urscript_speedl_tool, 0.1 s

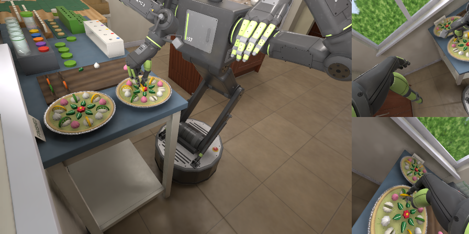R -100 383 584, -3 100 -1, -84 -4 -54, 0, tips 15 36 125, 17 52 126, 7 45 63, -10 42 56, -22 42 51. L 210 194 505, 0 100 0, 69 0 73, 96, tips 15 12 123, 21 -106 124, 4 -106 125, -13 -107 122, -28 -104 102. Base. Camera 1339, 5 68 74, 100 -8 0

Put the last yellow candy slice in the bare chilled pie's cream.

speedl(in_tool([0.072, -0.124, 0.031, 0.00, 0.00, 0.00]), a=5) # right
rq_move(255) # right
set_thumb([0.000, 0.000, 0.000]) # right
set_index([0.000, 0.000, 0.000]) # right
set_middle([0.000, 0.000, 0.000]) # right
set_ring([0.000, 0.000, 0.000]) # right
set_little([0.000, 0.000, 0.000]) # right
speedl(in_tool([0.000, 0.000, 0.000, 0.00, 0.00, 0.00]), a=5) # left
rq_move(0) # left
set_thumb([0.000, 0.000, 0.000]) # left
set_index([0.000, 0.000, 0.000]) # left
set_middle([0.000, 0.000, 0.000]) # left
set_ring([0.000, 0.000, 0.000]) # left
set_little([0.000, 0.000, 0.000]) # left
set_base([0.000, 0.000, 0.00])
